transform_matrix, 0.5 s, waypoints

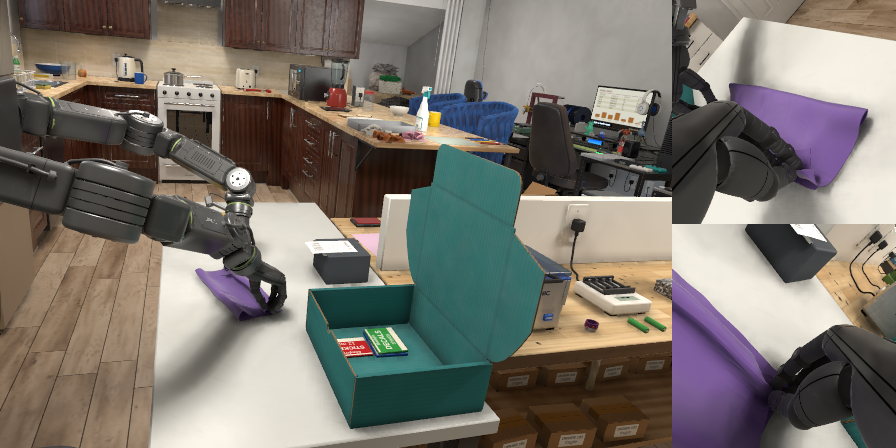R 603 -91 800, 3 2 -100, 94 34 4, 0, tips 13 39 102, 18 51 105, 3 48 104, -10 44 102, -23 46 92. L 551 113 804, 0 0 -100, 17 98 0, 0, tips 12 -42 102, 19 -46 106, 3 -43 104, -11 -39 102, -23 -41 92. Base. Camera 432 -1029 1302, 30 90 -31, 96 -28 9
right matrix: -0.341 0.939 0.031 0.603 0.940 0.341 0.017 -0.091 0.006 0.035 -0.999 0.800; gripper: 0.000; thumb: 0.013 0.039 0.102; index: 0.018 0.051 0.105; middle: 0.003 0.048 0.104; ring: -0.010 0.044 0.102; little: -0.023 0.046 0.092
left matrix: -0.985 0.174 -0.003 0.551 0.174 0.985 0.000 0.113 0.003 0.000 -1.000 0.804; gripper: 0.000; thumb: 0.012 -0.042 0.102; index: 0.019 -0.046 0.106; middle: 0.003 -0.043 0.104; ring: -0.011 -0.039 0.102; little: -0.023 -0.041 0.092
base: 0.000 0.000 0.000

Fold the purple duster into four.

right matrix: -0.341 0.940 0.030 0.592 0.940 0.340 0.017 -0.096 0.006 0.034 -0.999 0.796; thumb: 0.015 0.051 0.096; index: 0.017 0.039 0.101; middle: 0.003 0.044 0.102
left matrix: -0.985 0.173 -0.003 0.540 0.173 0.985 -0.001 0.111 0.003 -0.001 -1.000 0.800; thumb: 0.015 -0.053 0.096; index: 0.017 -0.034 0.101; middle: 0.004 -0.040 0.103
